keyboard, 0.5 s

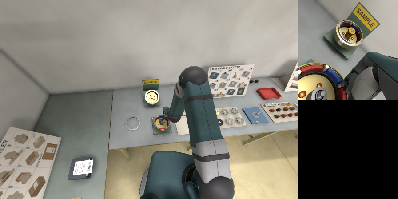R 128 880 456, 0 100 1, -12 -1 99, 0, tips 21 43 81, 18 45 123, 6 43 75. Base. Head 14 55. Camera 1758, 0 82 57, 100 0 0

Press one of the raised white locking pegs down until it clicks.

> f4 s1 index 0 2 1
